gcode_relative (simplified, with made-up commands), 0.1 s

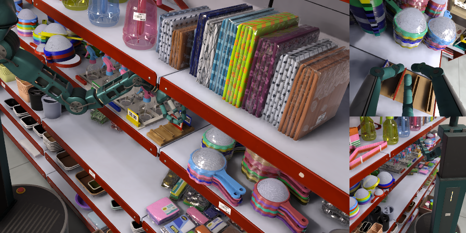R 740 152 439, 68 -28 -68, -53 -83 -19, 19, tips 0 -18 152, 15 9 153, -15 9 152. Base. Camera 940 -1126 1315, -14 82 -56, 96 25 12

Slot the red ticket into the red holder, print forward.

G91 G1 X-0.7 Y0.8 Z-3.6 A0.7 B0.8 C0.2 S19.3
